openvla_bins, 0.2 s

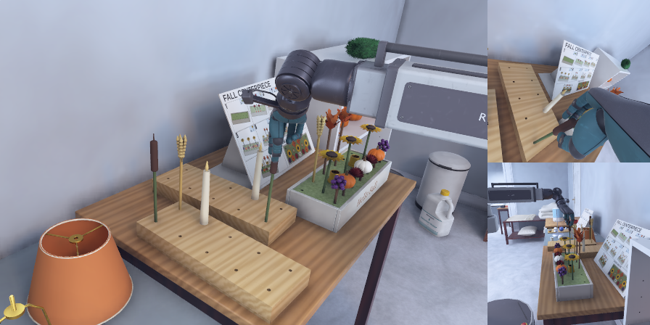R 70 -21 895, -9 90 43, 7 -42 90, 24, tips 15 29 122, 24 67 123, 6 68 123, -9 31 78, -18 32 70. Base. Camera 579, 9 -90 -42

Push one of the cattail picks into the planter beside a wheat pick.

128 129 129 128 128 128 55 128 129 128 129 127 129 128 127 129 128 129 128 128 128 128 128 128 128
